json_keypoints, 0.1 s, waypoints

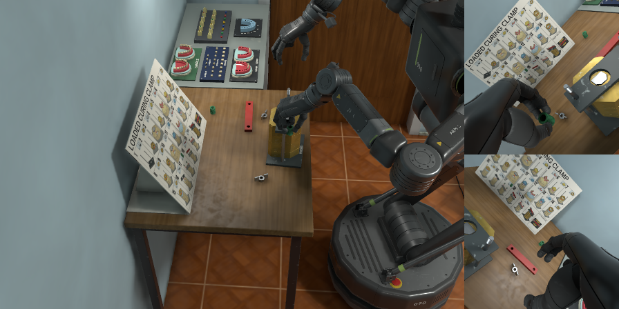R 432 -210 251, 0 0 -100, 100 0 0, 62, tips 15 8 124, 24 85 126, 7 85 125, -10 40 66, -21 39 59. L 498 75 215, 1 0 -100, -89 46 0, 11, tips 15 -35 124, 24 -61 125, 6 -60 125, -10 -43 56, -22 -42 51. Base. Camera 804 1169 1219, -9 -71 -70, -99 15 -3
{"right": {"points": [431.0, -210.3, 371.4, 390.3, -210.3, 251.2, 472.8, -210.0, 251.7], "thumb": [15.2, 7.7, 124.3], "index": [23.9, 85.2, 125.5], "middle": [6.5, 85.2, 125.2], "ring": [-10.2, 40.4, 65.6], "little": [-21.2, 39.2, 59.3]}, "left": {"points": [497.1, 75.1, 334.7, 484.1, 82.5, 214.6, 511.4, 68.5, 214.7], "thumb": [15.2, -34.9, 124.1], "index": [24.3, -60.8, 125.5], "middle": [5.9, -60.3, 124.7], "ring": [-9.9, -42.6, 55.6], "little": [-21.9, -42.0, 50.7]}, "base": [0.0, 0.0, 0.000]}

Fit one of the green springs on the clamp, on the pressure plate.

{"right": {"points": [430.5, -209.9, 371.5, 389.6, -209.9, 251.3, 472.7, -209.6, 251.7], "thumb": [14.4, 7.8, 124.3], "index": [23.9, 85.4, 125.5], "middle": [6.5, 85.6, 125.2], "ring": [-10.3, 40.3, 65.2], "little": [-21.5, 39.3, 58.5]}, "left": {"points": [498.1, 32.9, 366.5, 490.9, 39.7, 246.5, 506.1, 26.8, 246.5], "thumb": [16.8, -47.5, 120.1], "index": [22.8, -53.2, 123.2], "middle": [6.0, -55.4, 122.9], "ring": [-10.2, -42.3, 55.9], "little": [-21.4, -41.3, 51.1]}, "base": [0.9, -0.1, 0.000]}
